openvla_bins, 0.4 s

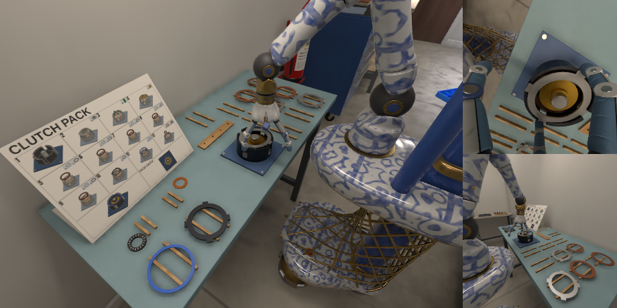R 114 -47 816, 7 76 64, -81 -33 48, 142, tips 0 -88 143, 68 38 146, -69 38 146. Base. Camera 604, 0 -72 -69

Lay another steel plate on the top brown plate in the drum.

128 139 140 128 128 128 237 128 128 128 128 128 128 128 128 128 128 128 128
